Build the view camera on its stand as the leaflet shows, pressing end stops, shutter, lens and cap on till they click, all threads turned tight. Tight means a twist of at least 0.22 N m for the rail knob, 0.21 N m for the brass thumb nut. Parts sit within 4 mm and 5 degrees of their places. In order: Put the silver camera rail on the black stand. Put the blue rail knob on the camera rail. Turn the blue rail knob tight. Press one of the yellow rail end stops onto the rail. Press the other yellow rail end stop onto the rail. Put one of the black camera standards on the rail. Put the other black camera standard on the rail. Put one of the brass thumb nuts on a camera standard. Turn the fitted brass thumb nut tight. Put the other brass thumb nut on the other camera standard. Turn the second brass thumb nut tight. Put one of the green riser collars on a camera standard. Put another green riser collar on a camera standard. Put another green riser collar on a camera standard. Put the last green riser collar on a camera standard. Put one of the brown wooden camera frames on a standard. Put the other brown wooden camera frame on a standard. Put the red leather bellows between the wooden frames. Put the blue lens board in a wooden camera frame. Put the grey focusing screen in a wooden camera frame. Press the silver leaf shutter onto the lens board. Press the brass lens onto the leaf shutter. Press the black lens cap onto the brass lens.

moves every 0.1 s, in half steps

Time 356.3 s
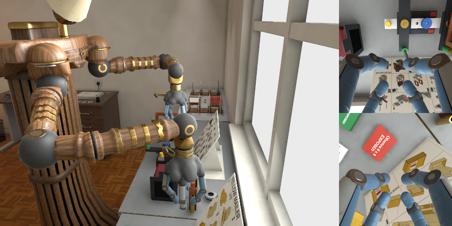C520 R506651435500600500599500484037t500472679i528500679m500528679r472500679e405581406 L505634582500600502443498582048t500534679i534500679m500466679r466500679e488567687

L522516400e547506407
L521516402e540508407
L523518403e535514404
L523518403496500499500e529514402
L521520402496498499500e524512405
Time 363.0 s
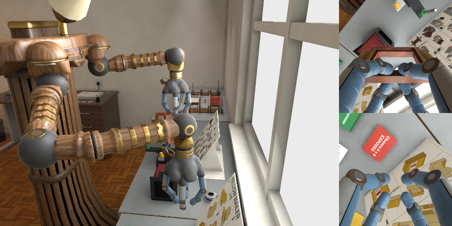C520 R506650435500600500599500484037t500472679i528500679m500528679r472500679e405581406 L503610553500600499515501599021t500521677i520501676m499480676r479499676e500555655

L463460588501536502500e480490571
L464466586501536502500e474472578
L464474586501536502500e467458580
L464478586501536502500e466476578
L464488584500536502500e465504573
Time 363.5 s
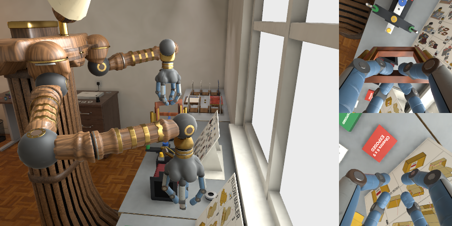C520 R506651435500600500599500484037t500472679i528500679m500528679r472500679e405581406 L493603576500600499548501588021t500521677i520501676m499480676r479500676e491548678

L465494580500536502500t499489494m508511495
L468504576500536502500e462512569
L471512571500536500500e456490567
L474524561502534500500e460494558
L477532550502530500500
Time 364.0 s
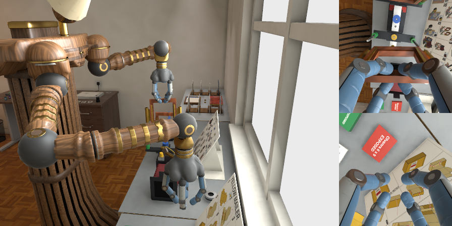C520 R506650435500600500599500484037t500472679i528500679m500528679r472500679e405581406 L485607595500600499574501567021t500521677i521501676m499480677r479500676e480549697

L486536531500522502500
L494532515500514502500t499489494m509511494r511510494
L497518505
L498504501
L496496501500500498500
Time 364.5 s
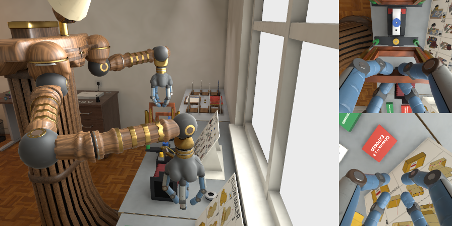C520 R506651435500600500599500484037t500472679i528500679m500528679r472500679e405581406 L484613598499600499580502560021t500521677i521501676m499480677r479500677e477556701

hold
L498496501
hold
hold
L500500502
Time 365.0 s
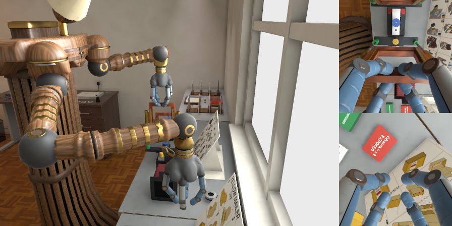C520 R506651435500600500599500484037t500472679i528500679m500528679r472500679e405581406 L484613597499600499580501560021t500521677i521501676m499480677r479499677e477555701

hold
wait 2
L498498501
L498500501501502502500t499489493i490492494m510511493
L498502500
L498504500
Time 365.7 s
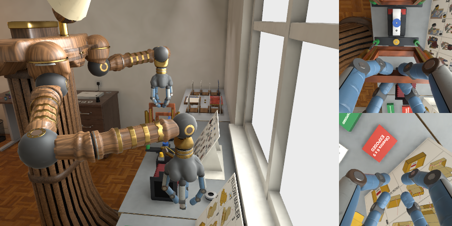C520 R506650435500600500599500484037t500472679i528500679m500528679r472500679e405581406 L484614597498600500580502559021t500521677i521501676m499480677r479499676e478556701

L498506501
L497508503
L497508503
L497506503
L498506501
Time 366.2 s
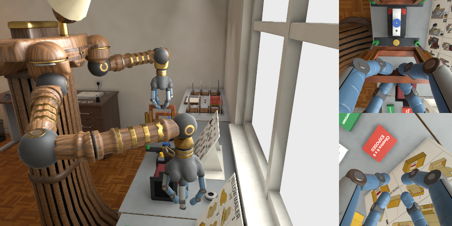C520 R506650435500600500599500484037t500472679i528500679m500528679r472500679e405581406 L484617597498600500580502559021t500521677i521501676m499480677r479499676e478558701

L498506501
L498506501
L498506501e500498500
L498504501
hold
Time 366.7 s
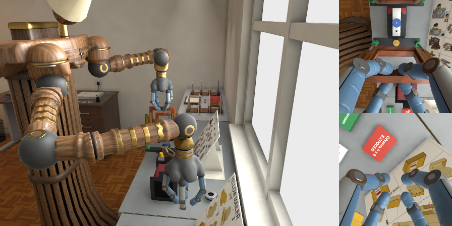C520 R506651435500600500599500484037t500472679i528500679m500528679r472500679e405582406 L484620597498600500580502559021t500521677i521501676m499480677r479499676e478558701

Lt499489495i490491495
L497498503
hold
hold
hold
hold
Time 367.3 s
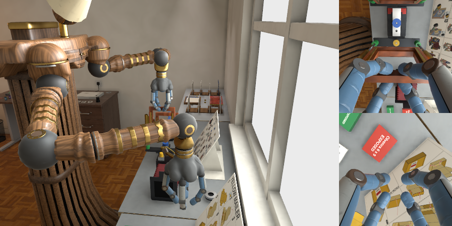C520 R506650435500600500599500484037t500472679i528500679m500528679r472500679e405582406 L484620597498600500580502559021t500521677i521501676m499480677r479499676e478558701

L498524501
L498554501
L500570502
L500572502t499489493i490491494e498544501
Re508500502 L497562503e496536501
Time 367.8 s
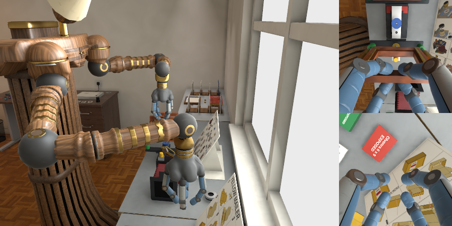C520 R506650435500600500599500484037t500472679i528500679m500528679r472500679e405581406 L485636597497600500580502559021t500521677i521501676m499480677r479499676e478568701

L495550503e498530501
L497536503e498526501
L499522504t499492495i492493496m507509495r508507495e498514501
L497512503t500497499i497498499m503503499r503503499e500506500
Lt500501500i501500500m500499500r499500500
